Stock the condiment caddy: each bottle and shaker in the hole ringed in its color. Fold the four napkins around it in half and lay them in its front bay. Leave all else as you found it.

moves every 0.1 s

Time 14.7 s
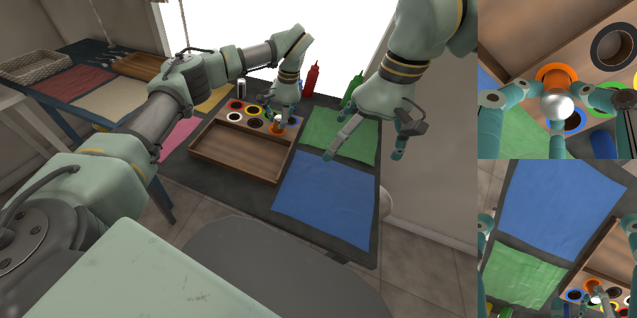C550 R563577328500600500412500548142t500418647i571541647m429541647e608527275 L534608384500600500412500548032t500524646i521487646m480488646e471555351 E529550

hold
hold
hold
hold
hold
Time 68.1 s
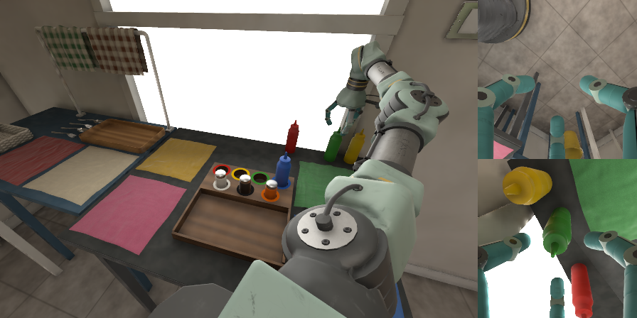C538 R596591419504600508406506466067t500459646i537521647m464521646e587545345 L376582224500600500443500418058t500537646i532481647m468481647e380544157 E445538

R501505500500500500500
hold
hold
hold
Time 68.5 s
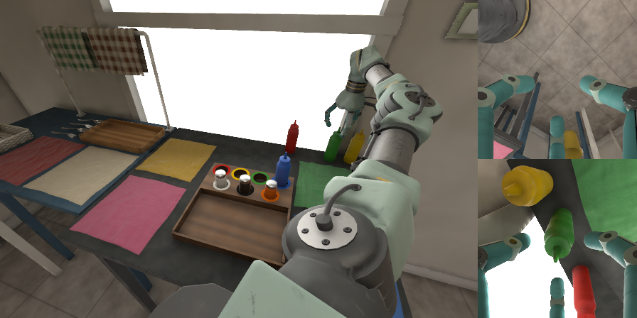C538 R596592420503600508406506466067t500459646i537521647m464521646e586546346 L376582224500600500443500418058t500537646i532481647m468481647e380544157 E445538

R499498499
hold
R500499499t500504500i495498500m504498500
R500501498
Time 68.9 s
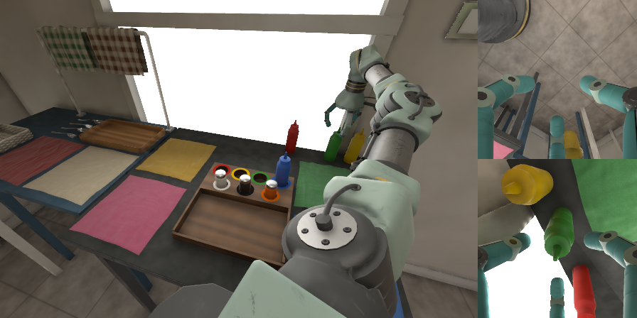C538 R596592420504600508406506466066t500459646i536520647m465520646e586546346 L376582224500600500443500418058t500537646i532481647m468481647e380544157 E445538

R500504499t500502500i497499500m502499500
R500507499499501501500t500505499i493496498m507496498
R501511499498502501500t500502500i497498499m502499500
R501516499498502501500t500506499i492495498m507496498
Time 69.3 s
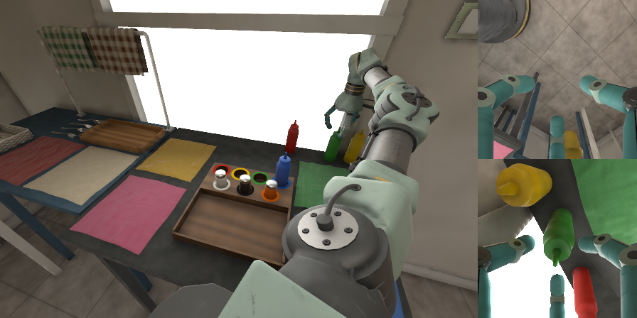C538 R596595420503600507406505467053t500464646i530517646m470517645e585547347 L376582224500600500443500418058t500537646i532481647m468481647e380544157 E445538

R500519500498502501500t500499501i503501501m498501501
R500519500t500498501
R501518499
R500515498500501500500
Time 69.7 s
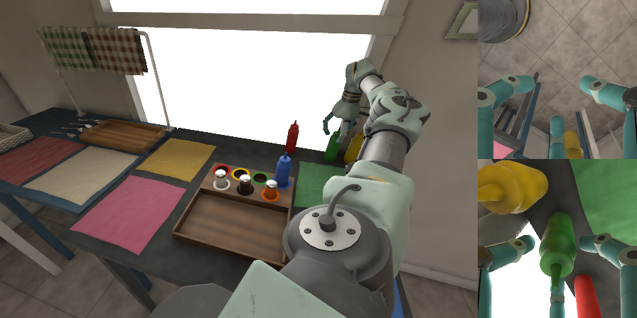C538 R596603420502600505405504469056t500464647i531518646m469518646e584549348 L376582224500600500443500418058t500537646i532481647m468481647e380544157 E445538

R500511498
R500506498
R501503498
hold
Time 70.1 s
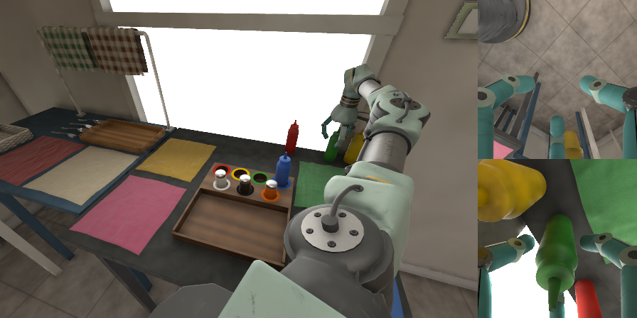C538 R596606420502600505405504470057t500463647i532518646m469518646e584550348 L376582224500600500443500418058t500537646i532481647m468481647e380544157 E445538

hold
R500498499
hold
hold
Rt500505500i496498500m504498500
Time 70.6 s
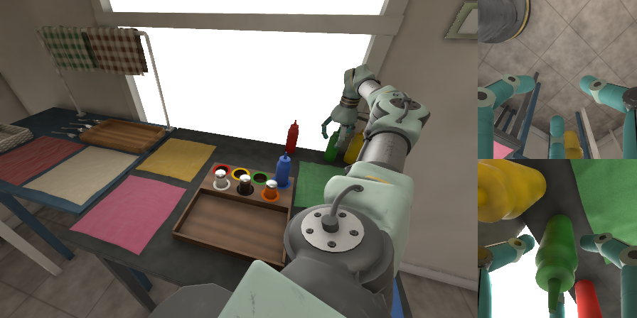C538 R596606420502600505405503470057t500463647i532518646m469518646e584550348 L376582224500600500443500418058t500537646i532481647m468481647e380544157 E445538

hold
Rt500505500i496498500m504498500
Rt500505500i496498500m504498500
Rt500505500i496498500m504498500
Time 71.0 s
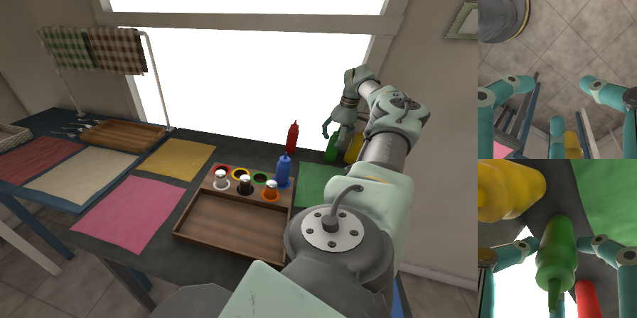C538 R596606420502600505405504470047t500469647i528516646m473516646e584550348 L376582224500600500443500418058t500537646i532481647m468481647e380544157 E445538

Rt500501500i496498500m504498500
Ri499500500m504498500
Rt500504499i497498499m503498499
Rt500509497i492495497m507495497
Rt500513496i486492495m512493495
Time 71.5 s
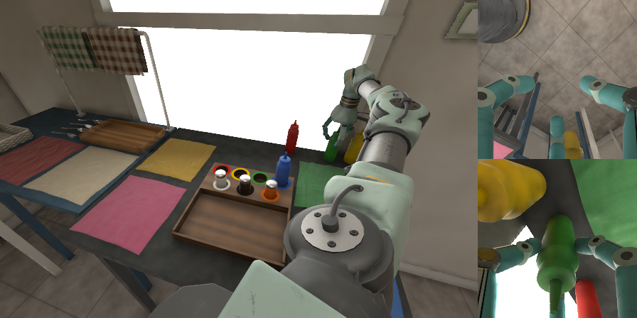C538 R596606420502600505405504470041t500472647i526515646m476514646e584550348 L376582224500600500443500418058t500537646i532481647m468481647e380544157 E445538

Ri486492494m513492494
hold
Rt500511496
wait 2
R500495498
R500491497
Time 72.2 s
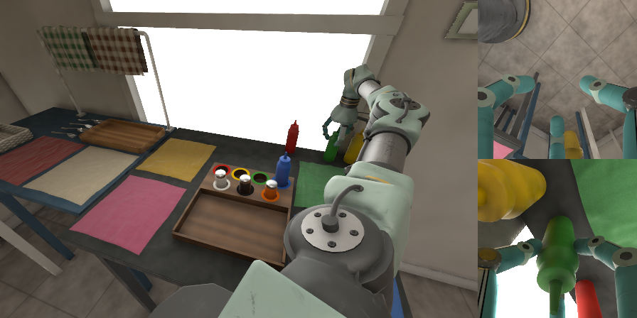C538 R596606420502600505405504470040t500473646i525514646m476514646e584550348 L376582224500600500443500418058t500537646i532481647m468481647e380544157 E445538

R498483494500499500500e504500496
R493477491e507497493
R483476485501497500500
R472479479500496500500
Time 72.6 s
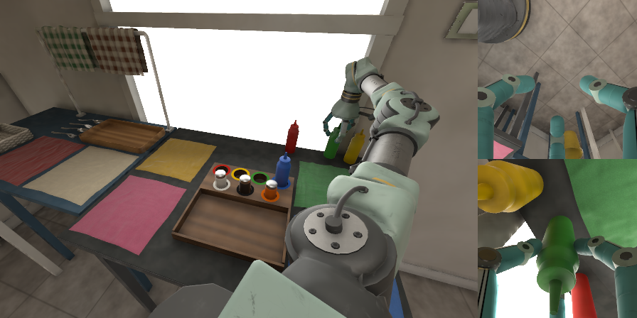C538 R594600418502600505405504468040t500473646i525514646m476514646e587549345 L375582224500600500443500418058t500537646i532481647m468481647e380544157 E445538

R465483475500495500500
R462487473500495501500
R462489473500494501500
R461489473500494501500e510501490
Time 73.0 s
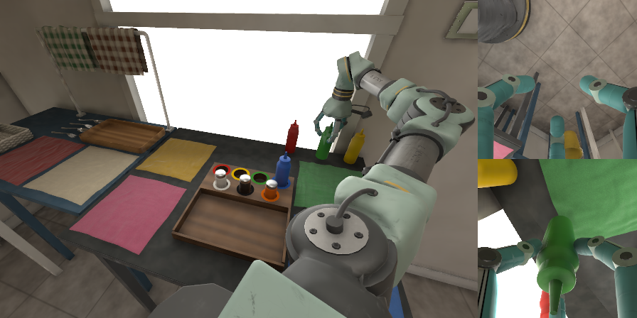C538 R581595409502600506408504462040t500473646i525514646m476514646e595546338 L375582224500600500443500418058t500537646i532481647m468481647e380544157 E445538

R460489475499494500500
R459490479500494500500
R457493487500494500500
R455495495500494501500
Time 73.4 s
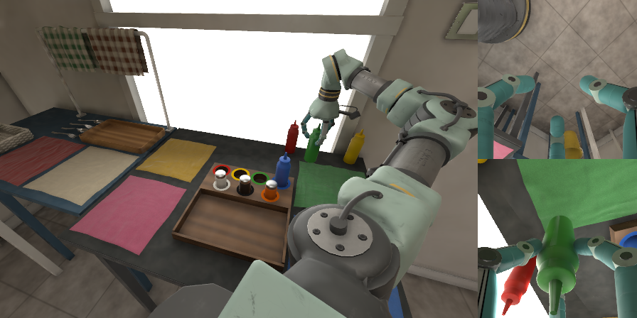C538 R566593402502600506411504455040t500473646i525514646m476514646e596547336 L375582224500600500443500418058t500537646i532481647m468481647e380544157 E445538

R453497501499493501500i488491495m513493495
R453498503499493500500
R453498503500493500500
R454498502500494500500
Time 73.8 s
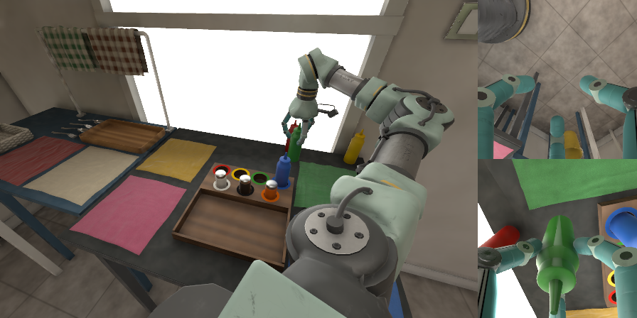C538 R549593403501600505415504448040t500473646i525514646m476514646e589548344 L376582224500600500443500418058t500537646i532481647m468481647e380544157 E445538

R454497502500494501500
R454498502500493501500
R455498497501494501500
R459498489501495500500
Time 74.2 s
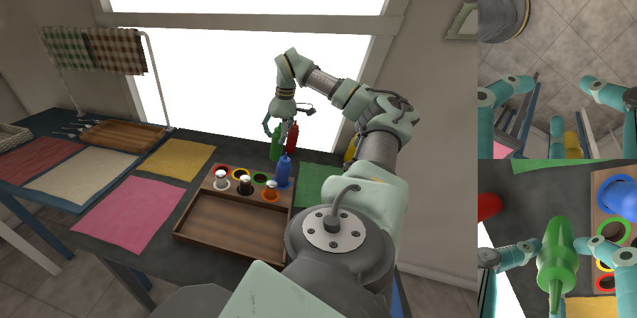C538 R533593404500600505419503441040t500473646i525514646m476514646e580551351 L376582224500600500443500418058t500537646i532481647m468481647e380544157 E445538

R467497476500497500500
R477497464500498500500
R483498456
R486499455
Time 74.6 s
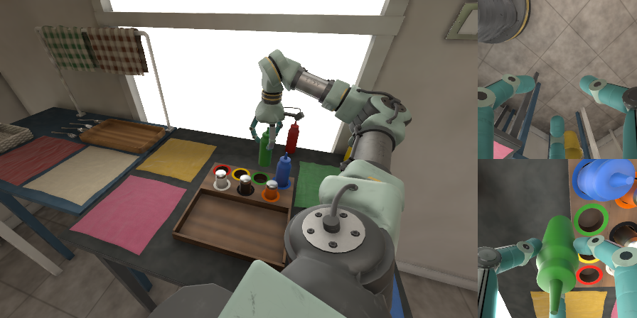C538 R523593393501600506421504439040t500473646i525514646m476514646e579551352 L376582224500600500443500418058t500537646i532481647m468481647e380544157 E445538

R488501461
R490504469
R494506481
R498507491
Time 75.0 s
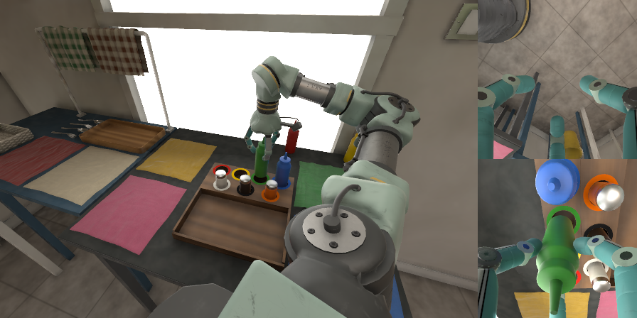C538 R519594382500600506421504439040t500473646i525514646m476514646e581550350 L376582224500600500443500418058t500537646i532481647m468481647e380544157 E445538

Ri487492495m512492495
R501501499
hold
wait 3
R500500498
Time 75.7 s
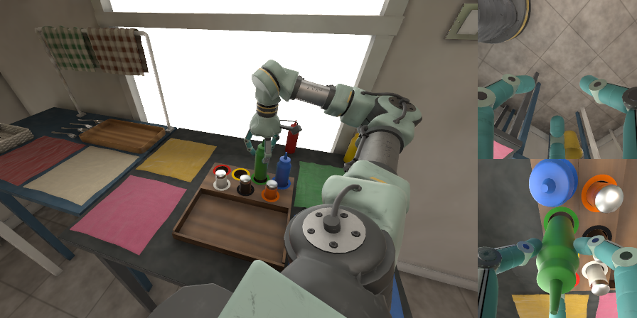C538 R519596381500600506421504439040t500473646i525514646m476514646e582550350 L376582224500600500443500418058t500537646i532481647m468481647e380544157 E445538

R500501498e498505503
R501502498
R500503498
R501504498
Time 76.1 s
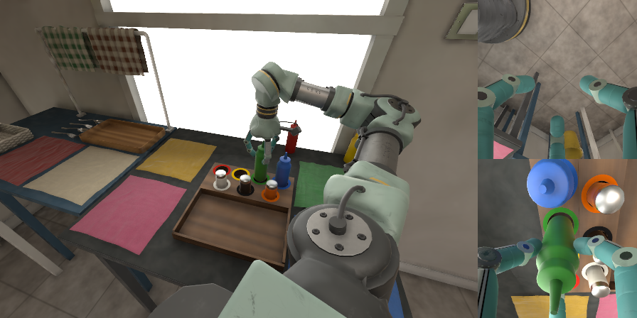C538 R519597381500600506421504439040t500473646i525514646m476514646e582551350 L376582224500600500443500418058t500537646i532481647m468481647e380544157 E445538

R500505498
R501505498
R500505498
R500504499
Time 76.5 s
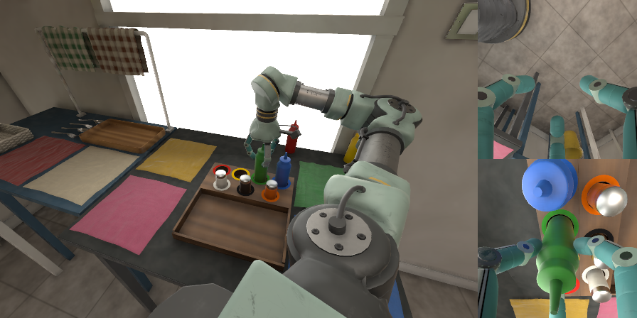C538 R519600381500600506421504439040t500473646i525514646m476514646e582551350 L376582224500600500443500418058t500537646i532481647m468481647e380544157 E445538

R500504499
R501504499
R501505499
R501505499
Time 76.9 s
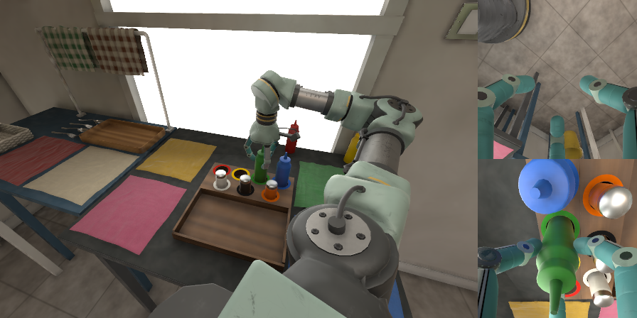C538 R519602381500600506421504439040t500473646i525514646m476514646e583551349 L376582224500600500443500418058t500537646i532481647m468481647e380544157 E445538

R500505498
R500504498
R500504498
R500504499
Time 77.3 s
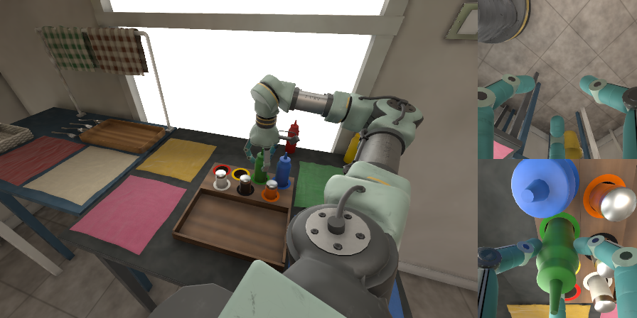C538 R519604381500600506421504439040t500473646i525514646m476514646e583551349 L376582224500600500443500418058t500537646i532481647m468481647e380544157 E445538

R501503499
R501498499
hold
R500498499
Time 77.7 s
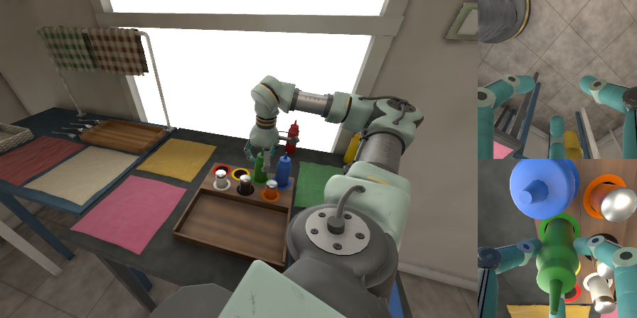C538 R519605381500600506421504439040t500473646i525514646m476514646e583551350 L376582224500600500443500418058t500537646i532481647m468481647e380544158 E445538

hold
hold
hold
Rt500508497i490494496m509493496
R501499499t500503499i497498499m503498499
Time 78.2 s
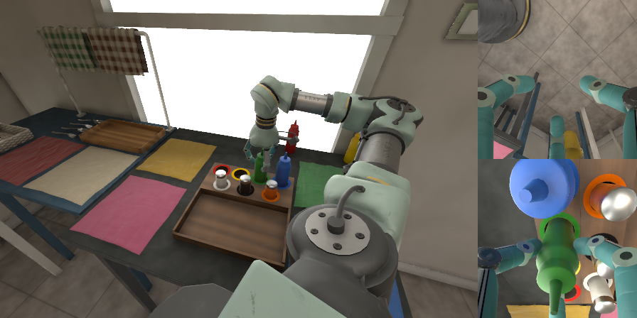C538 R518605381500600506421504439040t500472646i525514646m476514646e583551349 L376582224500600500443500418058t500537646i532481647m468481647e380544157 E445538

Rt500499500i501500500m499500500
Rt500498500i502501500m498501500
Rt500497500i503502500m498502500
Rt500496500i504502500m497502500
Rt500491500i507504500m493505500
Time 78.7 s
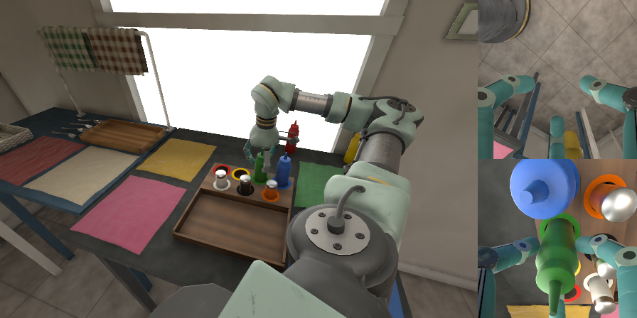C538 R519605381500600506421504439047t500468647i528516646m473516646e583551349 L376582224500600500443500418058t500537646i532481647m468481647e380544157 E445538

Rm494504500
Rt500495500m495503500
hold
hold
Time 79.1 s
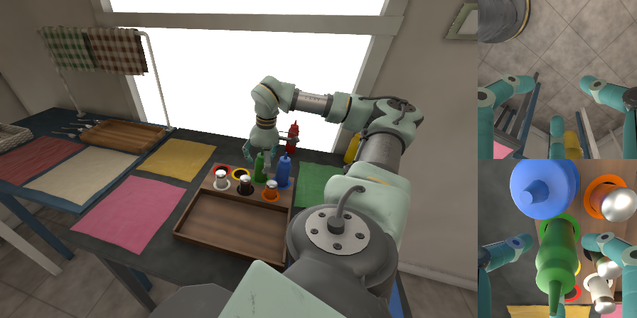C538 R519605381500600506421504439061t500461647i534519646m467520646e583551349 L376582224500600500443500418058t500537646i532481647m468481647e380544157 E445538

hold
R500494499t500498500i502501500m498501500
R500489499
R500481499
R500473499
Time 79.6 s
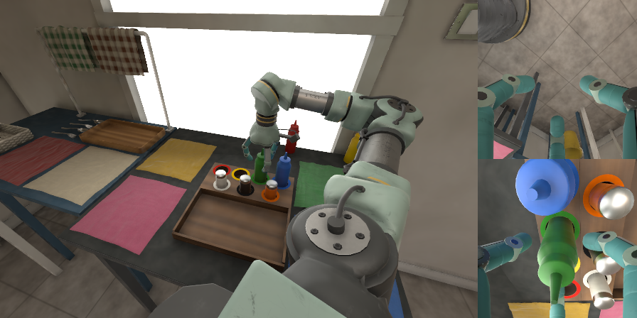C538 R519602381500600506421504439065t500459647i535520646m465521646e583551350 L376582224500600500443500418058t500537646i532481647m468481647e380544157 E445538

R500461499
R502454499
R511457503500502500500
R523467509501505499500
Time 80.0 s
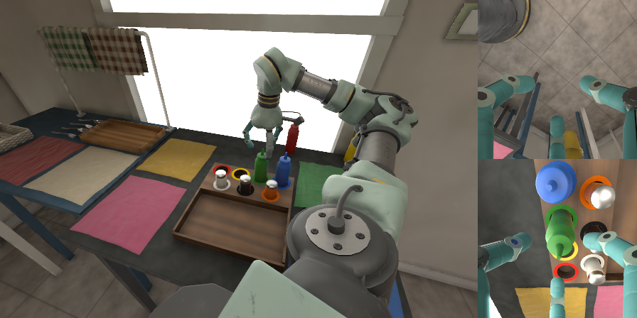C538 R520587382500600506421504439065t500459647i536520646m465521646e581551351 L376582224500600500443500418058t500537646i532481647m468481647e380544157 E445538

R536481516501508499500
R544491520502509499500
R548497521502510499500
R549499520502510499500
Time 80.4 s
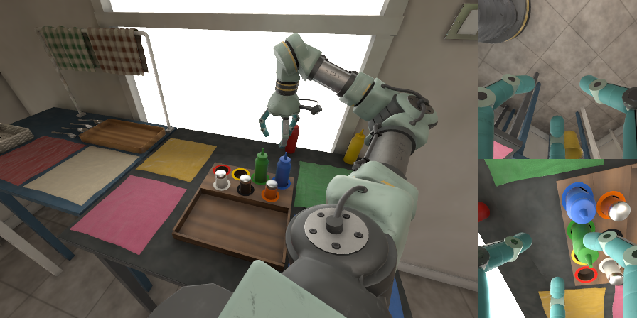C538 R534583388502600507415505448065t500459647i536520646m465521646e587548346 L376582224500600500443500418058t500537646i532481647m468481647e380544157 E445538

R550500516502510499500
R551500512502509499500
R552500508503508499500
R553501506503507499500
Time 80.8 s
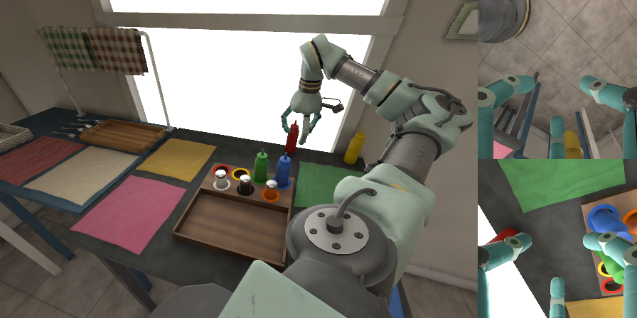C538 R552583394504600509409507458065t500459647i536520646m465521646e594545338 L376582224500600500443500418058t500537646i532481647m468481647e380544157 E445538

R553501506503507499500
R552501506502508499500
R552501506502508499500
R552501506502508499500e511500484
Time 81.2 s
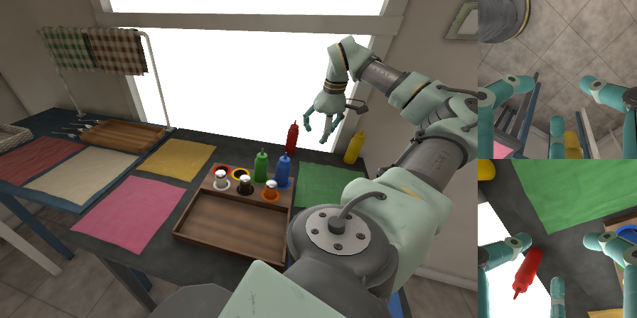C538 R571584397505599511406509467065t500459647i536520646m465521646e600544331 L376582224500600500443500418058t500537646i532481647m468481647e380544158 E445538

R553500505502507499500e509503488
R553500505502507499500e508503488
R553501505503508499500
R552502507503508499500
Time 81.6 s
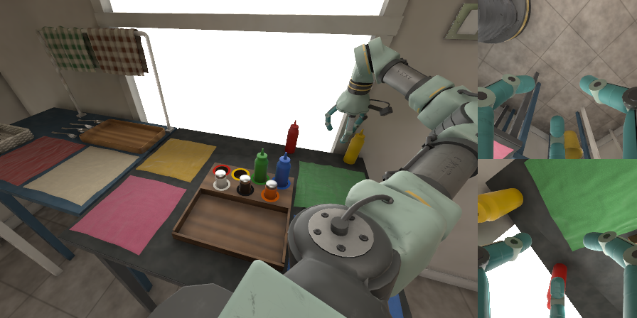C538 R590585400507599513403510476065t500459647i536520646m465521646e603544326 L375582225500600500443500418058t500537646i532481647m468481647e380544158 E445538

R550502511502507499500
R547503517502505499500
R541504527501503499500
R534506534
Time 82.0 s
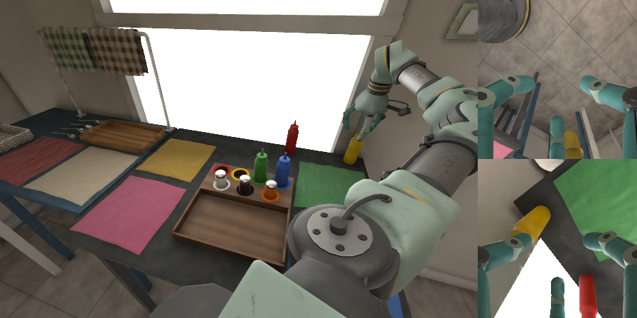C538 R607587406508599515402511483065t500459647i536520646m465521646e601544329 L375582225500600500443500418058t500537646i532481647m468481647e379544158 E445538

R526508533
R519511526
R511511514500500500500
R505509505
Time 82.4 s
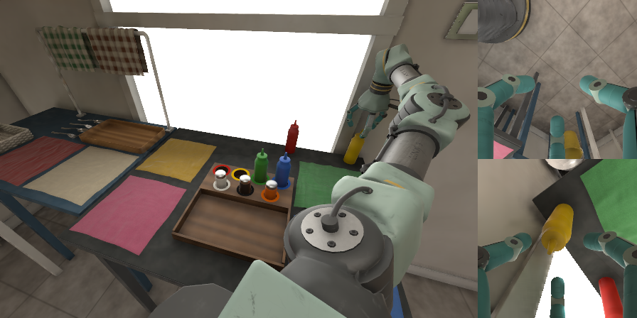C538 R615591416508599514402511484065t500459647i536520646m465521646e592545341 L375582224500600500443500418058t500537646i532481647m468481647e380544157 E445538

R502505500500500500500
R500501499
hold
hold
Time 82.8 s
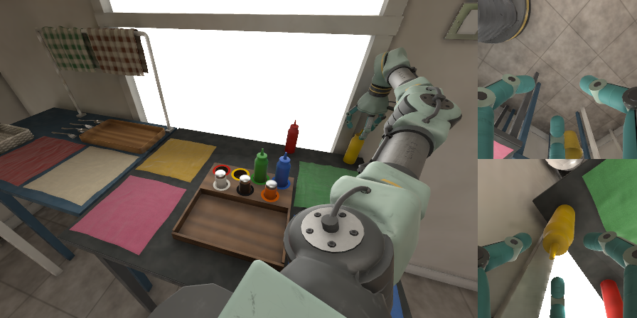C538 R615593416508599514402511484065t500459647i536520646m465521646e591546342 L375582224500600500443500418058t500537646i532481647m468481647e380544157 E445538

hold
Rt500504500i497498500m503498500
R501499498i496498500m504498500
R501500498499499500500t500503500i498499500m502498500
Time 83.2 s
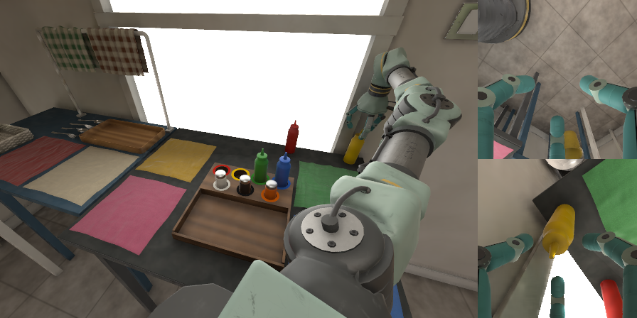C538 R615593416508599514402511483061t500462647i534519646m467520646e591546342 L375582224500600500443500418058t500537646i532481647m468481647e380544157 E445538

R502502499t500504499i496498499m504497499
R502503500499497500500t500501500i499500500m500499500
R502504500500497500500t500499500
R502504499500496500500m499501501
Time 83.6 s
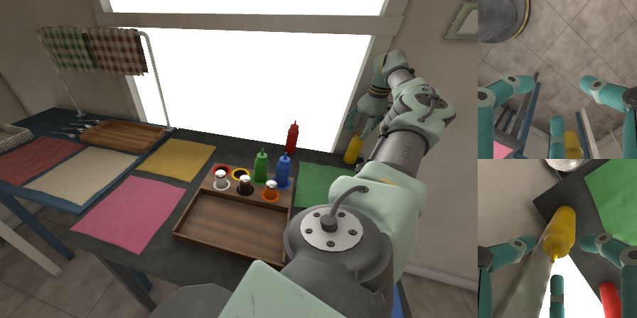C538 R616594417508599513402510481056t500464646i532518646m468518646e589546343 L375582224500600500443500418058t500537646i532481647m468481647e380544157 E445538

R503505499499497500500t500499500
R503505499499497500500
R501505499
R501505499500498500500
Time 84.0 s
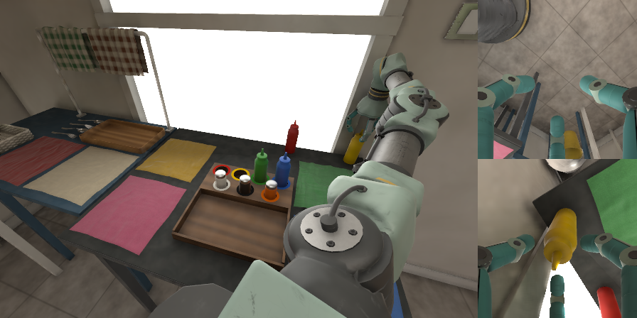C538 R617597417508599512403510477058t500463646i532519646m468519647e588547344 L375582224500600500443500418058t500537646i532481647m468481647e380544157 E445538

R501504499500498500500
R502505498
R501505498
R500505498
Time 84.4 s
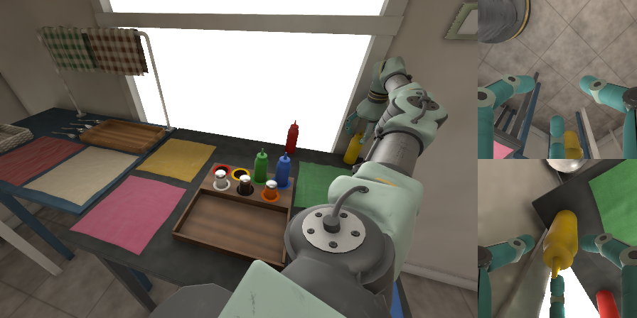C538 R617599417508599512404510475058t500463646i532519646m468519647e588548344 L375582224500600500443500418058t500537646i532481647m468481647e380544157 E445538

R500505499
R500505498
R500505498
R500505498
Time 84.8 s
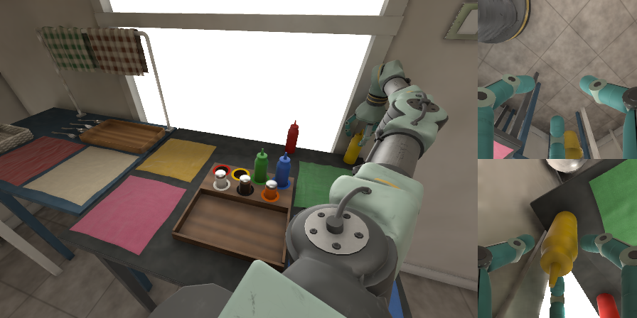C538 R617602417508599512404510475058t500463646i532519646m468519647e589549344 L375582224500600500443500418058t500537646i532481647m468481647e380544157 E445538

R500505498
R500505498
R500505499
R500506499
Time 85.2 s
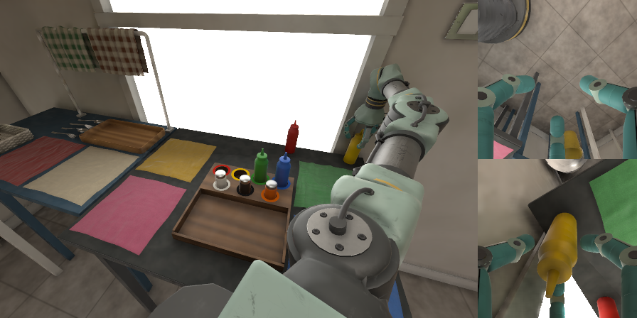C538 R617604417508599512404510475058t500463646i532519646m468519647e589550343 L375582224500600500443500418058t500537646i532481647m468481647e380544157 E445538

R500506499
R500505498
R500503498
hold
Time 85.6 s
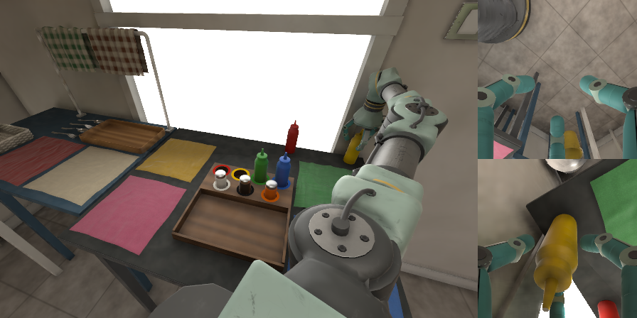C538 R617606417507599512404510475058t500463646i532519646m468519647e590551343 L375582224500600500443500418058t500537646i532481647m468481647e380544157 E445538

hold
R501499498
hold
hold
R500498499
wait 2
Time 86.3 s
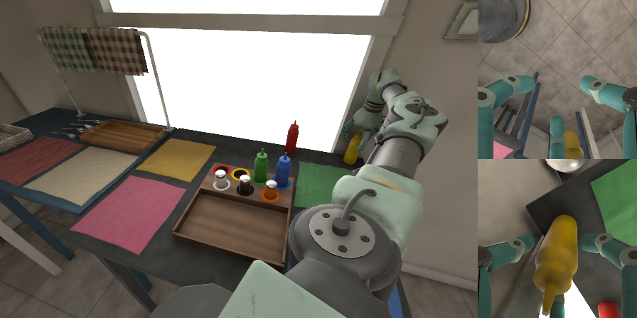C538 R617607417507599512404510475058t500463646i532519646m468519647e590551343 L375582224500600500443500418058t500537646i532481647m468481647e380544157 E445538

Rt500505500i496498500m505497500
hold
Rt500505500i496498500m505497500
Rt500505500i496498500m505497500
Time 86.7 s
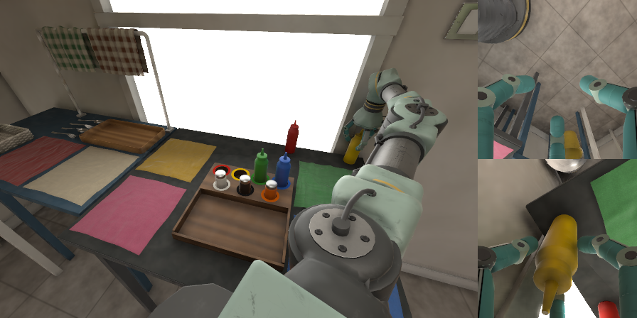C538 R617607417507599512404510475049t500468646i528517646m472516647e590551343 L375582224500600500443500418058t500537646i532481647m468481647e380544157 E445538

Rt500505500i496498500m505497500
Rt500505500i496498500m505497500
Rt500499500i499499500m501500499
Rt500504499i496497499m506497498
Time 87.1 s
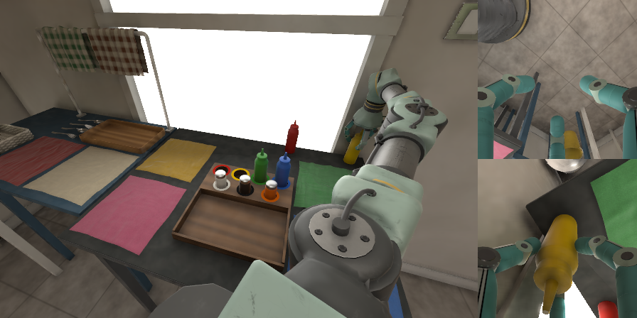C538 R617607417507599512404510475043t500470647i526515647m475515647e590551343 L375582224500600500443500418058t500537646i532481647m468481647e380544157 E445538

Rt500509497i490494496m511494495
Rt500512496i486492495m515491494
Ri486492495
hold
Ri487493495
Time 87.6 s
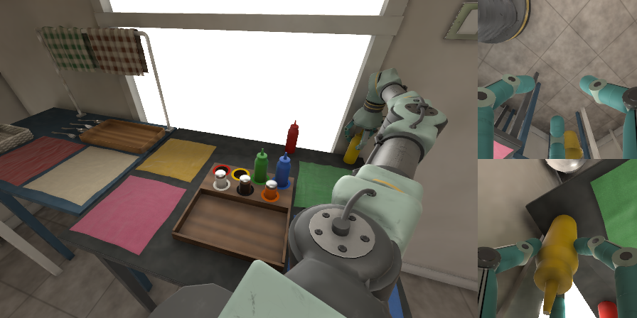C538 R617607417507599512404510475040t500472646i525514646m476514646e590551343 L375582224500600500443500418058t500537646i532481647m468481647e380544157 E445538

hold
hold
R500495497e501503501
R499491496
R495484494
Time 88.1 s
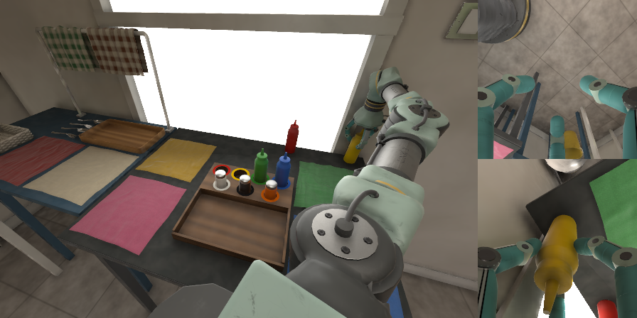C538 R617605416507599512404510475040t500472646i525515646m476514646e590552343 L375582224500600500443500418058t500537646i532481647m468481647e380544157 E445538

R489479491500499500500
R478478487500498500500
R467481483500497500500
R459486481500497500500
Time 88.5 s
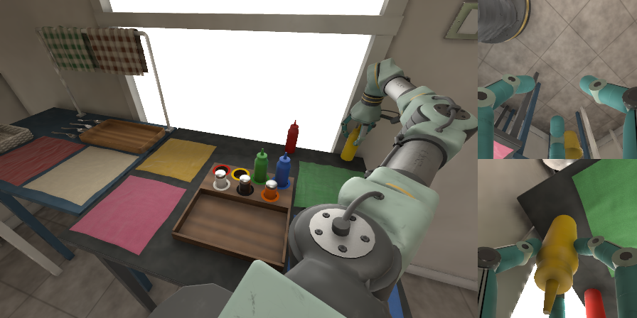C538 R608599412508599512404511473040t500472646i525515646m476514646e596549336 L375582224500600500443500418058t500537646i532481647m468481647e380544157 E445538

R457489480500497501500
R457490481500497501500
R457490481500497501500e508501489
R456490481500496500500
